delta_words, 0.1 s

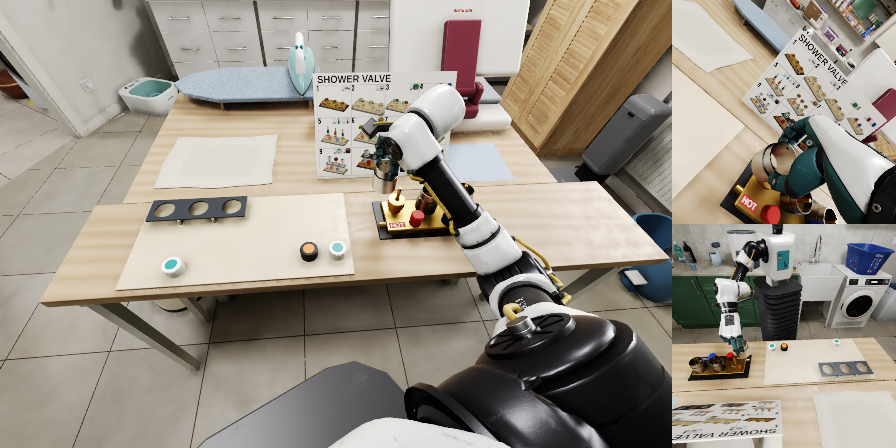R 129 445 533, 0 100 0, -21 0 98, 45, tips 15 17 124, 24 77 125, 7 78 125, -10 43 55, -22 42 51. Base. Camera 630, 1 78 63, 100 -2 0

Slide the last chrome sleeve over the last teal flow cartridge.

R right 35 down 2 away 8 cw 9 close 15t502526494i499487498m499486496r500499500l500500500 B500500500
